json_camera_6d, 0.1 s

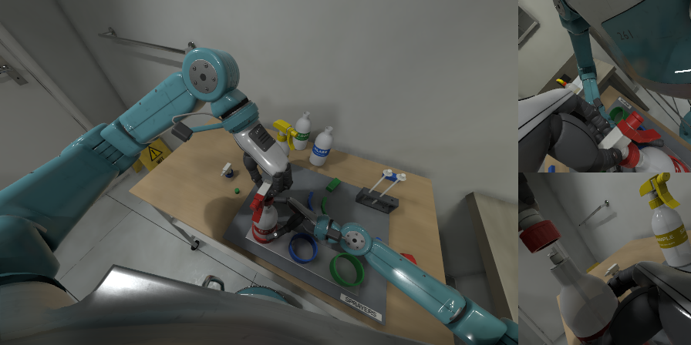R 21 132 490, -93 33 13, -19 -77 61, 86, tips 15 -4 124, 22 97 125, 4 97 125. L 16 31 362, 4 64 77, -82 -42 39, 13, tips 15 -31 124, 21 -60 125, 4 -58 125. Base. Camera 1397, 0 -62 -78
{"right": {"position": [0.021, 0.132, 0.490], "rotation": [-0.302, -0.544, -0.783, -0.189, -0.771, 0.608], "gripper": 0.086, "thumb": [0.015, -0.004, 0.124], "index": [0.022, 0.097, 0.125], "middle": [0.004, 0.097, 0.125]}, "left": {"position": [0.016, 0.031, 0.362], "rotation": [-0.574, 0.647, -0.501, -0.818, -0.421, 0.392], "gripper": 0.013, "thumb": [0.015, -0.031, 0.124], "index": [0.021, -0.060, 0.125], "middle": [0.004, -0.058, 0.125]}, "base": [0.000, 0.000, 0.000]}

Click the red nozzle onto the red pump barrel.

{"right": {"position": [0.020, 0.132, 0.490], "rotation": [-0.302, -0.544, -0.783, -0.189, -0.770, 0.609], "gripper": 0.086, "thumb": [0.015, -0.004, 0.124], "index": [0.021, 0.097, 0.125], "middle": [0.004, 0.098, 0.125]}, "left": {"position": [0.007, 0.036, 0.377], "rotation": [-0.574, 0.636, -0.515, -0.800, -0.303, 0.517], "gripper": 0.000, "thumb": [0.016, -0.048, 0.118], "index": [0.021, -0.050, 0.121], "middle": [0.004, -0.050, 0.121]}, "base": [0.000, 0.000, 0.000]}
